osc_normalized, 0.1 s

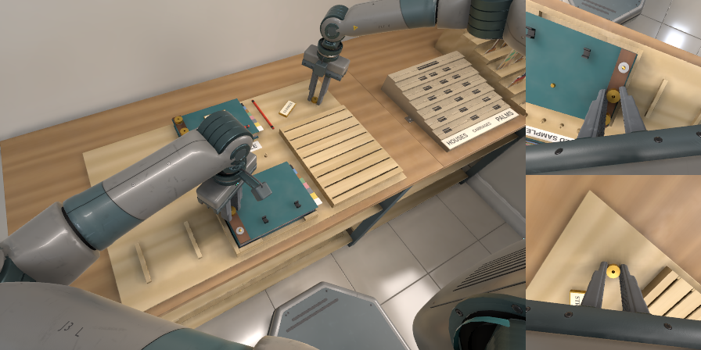R 735 -231 23, 0 0 -100, -87 -49 0, 23. L 462 206 80, 0 0 -100, -47 88 0, 23. Base. Camera 190 310 695, 45 -30 -84, -47 -88 6

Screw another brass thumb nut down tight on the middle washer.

[0.000, 0.000, 0.000, 0.000, 0.000, 0.000, 1.00, 0.000, 0.000, 0.000, 0.000, -0.007, -0.331, 0.78, 0.000, 0.000, 0.000]
